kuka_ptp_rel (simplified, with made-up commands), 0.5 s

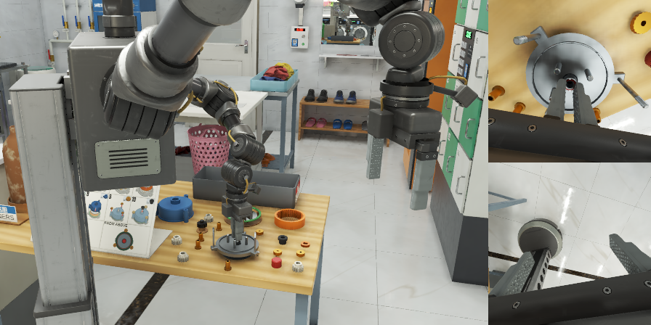R joints -19 131 19 112 -69 33 132, 416 -478 505, 0 0 -100, 0 -100 0, 110. L joints 64 36 -111 109 -60 -31 -5, 363 243 59, 0 0 -100, 27 -96 0, 12. Torso joints 894. Base. Camera 30 -1045 765, 25 91 -33, 96 -26 1

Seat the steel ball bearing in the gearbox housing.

R: PTP_REL {A1 -0.17, A2 0.11, A3 0.07, A4 -0.11, A5 0.06, A6 0.04, A7 0.03}
L: PTP_REL {A1 -1.21, A2 -0.44, A3 -0.10, A4 -1.99, A5 1.46, A6 -0.18, A7 -1.78}
